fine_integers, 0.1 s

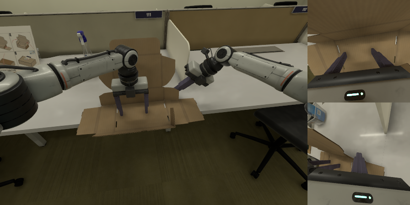R 658 -186 796, 29 55 -78, 1 -82 -58, 0. L 572 24 765, 1 0 -100, 1 -100 0, 99. Base. Camera 148 -11 1225, 71 -9 -70, -13 -99 0
65848,-18620,79551,-25010,1097,-3786,0,57244,2360,76479,31414,96,106,9922,0,0,0

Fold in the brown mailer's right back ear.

62618,-17550,79123,-24507,1009,-3147,10,57184,2468,75080,31441,17,41,9980,-2,3,-2
